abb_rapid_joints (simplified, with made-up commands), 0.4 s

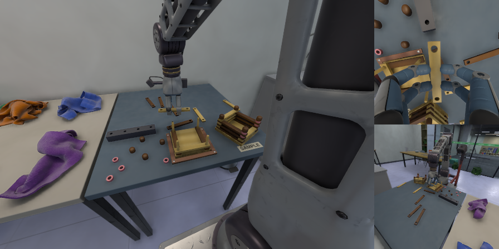R joints -8 8 111 0 61 23, 762 59 91, 1 0 -100, 96 -27 1, 14, tips 19 -17 130, 18 13 130, -18 14 130, -18 -16 130. Torso joints 192. Base. Head -20 39. Camera 330 161 375, 73 -27 -63, -34 -94 0
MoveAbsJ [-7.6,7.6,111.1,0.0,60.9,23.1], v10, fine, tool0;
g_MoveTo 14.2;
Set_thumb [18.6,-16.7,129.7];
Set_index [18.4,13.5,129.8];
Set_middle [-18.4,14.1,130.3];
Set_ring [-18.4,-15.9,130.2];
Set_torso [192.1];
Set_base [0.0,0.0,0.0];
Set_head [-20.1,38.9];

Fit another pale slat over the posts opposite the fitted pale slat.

MoveAbsJ [-3.5,4.1,116.1,0.0,59.6,10.2], v150, fine, tool0;
g_MoveTo 0.0;
Set_thumb [18.6,-11.3,127.3];
Set_index [18.4,4.5,125.5];
Set_middle [-18.4,4.4,125.7];
Set_ring [-18.4,-6.0,125.5];
